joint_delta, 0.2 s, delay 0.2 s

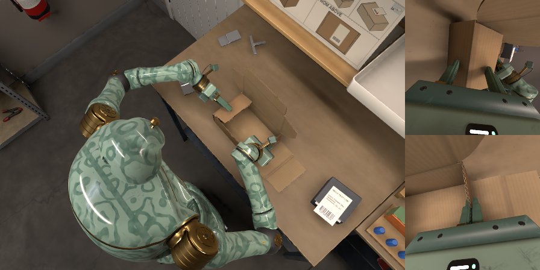R joints 43 26 -56 118 51 -118 100, 494 -108 26, 60 -1 -80, -2 -100 0, 3. L joints 40 46 -39 113 102 -70 60, 473 118 79, 22 -75 -62, -10 -65 75, 60. Torso joints 308. Base. Camera 159 -331 1225, 14 34 -93, 77 -63 -12

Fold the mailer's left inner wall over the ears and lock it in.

R498509492497486530485497 L580468419547333374699489 T499 B500500500
